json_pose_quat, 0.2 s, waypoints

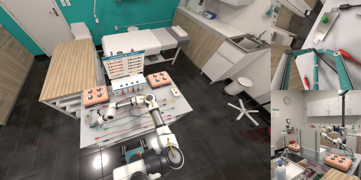R 447 336 15, -2 77 -64, 1 -64 -77, 16, tips 0 -22 199, 9 5 201, -9 5 201. Base. Camera 151 -22 969, 53 -15 -84, -27 -96 0
{"arm": {"position": [0.447, 0.336, 0.015], "rotation": [0.424, -0.906, -0.010, 0.005], "gripper": 0.016, "thumb": [0.000, -0.022, 0.199], "index": [0.009, 0.005, 0.201], "middle": [-0.009, 0.005, 0.201]}, "base": [0.000, 0.000, 0.000]}

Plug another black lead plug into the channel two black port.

{"arm": {"position": [0.447, 0.336, 0.014], "gripper": 0.000, "index": [0.001, 0.001, 0.198], "middle": [0.000, 0.003, 0.198]}}
